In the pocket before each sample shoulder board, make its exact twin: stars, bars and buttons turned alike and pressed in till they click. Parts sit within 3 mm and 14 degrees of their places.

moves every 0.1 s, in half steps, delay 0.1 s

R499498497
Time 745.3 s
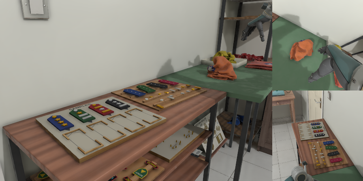C518 R669519559500600500449500586096t515488623i521606624m504606625r487607622l472604602e747512508

B500502501
B500508502
B499517504
B499526506
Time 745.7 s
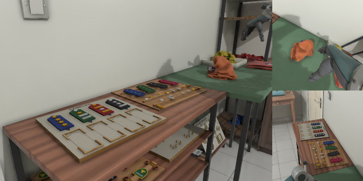C518 R668519558500600500449500586096t515488623i521606624m504606625r487607622l472604602e746512508

B498534508
B498542509
B497549511
B497555513
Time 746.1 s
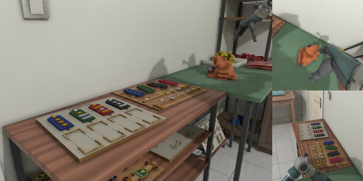C518 R651519549500600500446500584096t515488623i521606624m504606625r487607622l472604602e732512503

B497560514
B497564515
B496568516
B495571517
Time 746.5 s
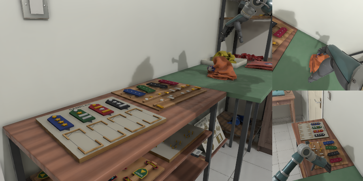C518 R620519532500600500442500582096t515488623i521606624m504606625r487607622l472604602e701512488

B495573517
B496574517
B496574517
B496573517
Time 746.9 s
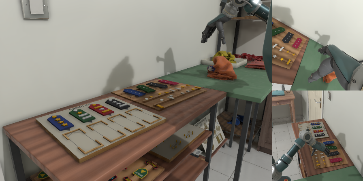C518 R593519514500600500439500579096t515488623i521606624m504606625r487607622l472604602e680512476

B496570516
B497566516
B497562515
B497557514
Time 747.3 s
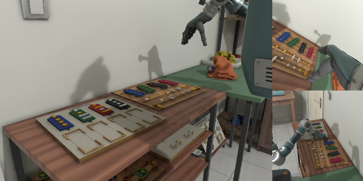C518 R564519494500600500435500576096t515488623i521606624m504606625r487607622l472604602e652512459

B497552512
B497545510
B498538509
B499530507
